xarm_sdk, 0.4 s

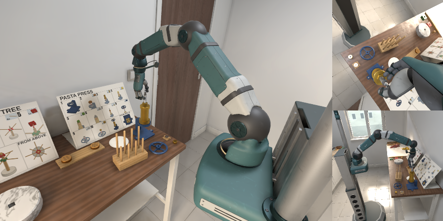R 606 -269 1145, -1 -60 -80, 1 80 -60, 33, tips 15 23 125, 23 71 125, 7 71 125. Base. Camera 78 519 1528, 39 -80 -45, -88 -47 8
arm.set_servo_cartesian([605.7, -269.5, 1144.8, -143.0, 0.1, 179.2])
arm.set_gripper_position(294)
arm.move_thumb(15.2, 22.8, 124.5)
arm.move_index(23.5, 70.9, 125.3)
arm.move_middle(6.6, 71.1, 125.2)
base.move(0.0, 0.0, 0.0)

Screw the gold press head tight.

arm.set_servo_cartesian([605.8, -270.4, 1144.4, -143.0, 0.1, 179.0])
arm.set_gripper_position(271)
arm.move_thumb(15.2, 25.4, 124.5)
arm.move_index(23.4, 68.3, 125.3)
arm.move_middle(6.5, 68.7, 125.2)
